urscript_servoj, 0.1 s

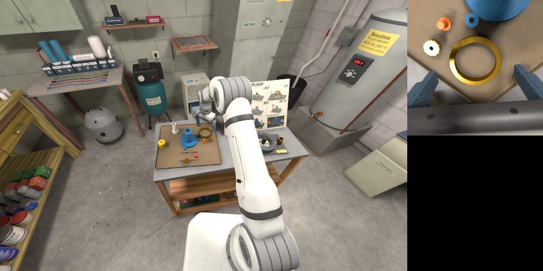R joints -16 51 77 0 52 50, 682 183 69, 0 0 -100, 55 84 0, 110. Torso joints 500. Base. Camera 3 155 730, 67 4 -74, 6 -100 0
servoj([-0.2861, 0.8902, 1.3489, 0.0011, 0.9031, 0.8662])
rq_move(1)
set_torso([0.500])
set_base([0.000, 0.000, 0.0000])

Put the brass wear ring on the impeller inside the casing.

servoj([-0.2857, 0.8957, 1.3487, 0.0020, 0.8983, 0.8679])
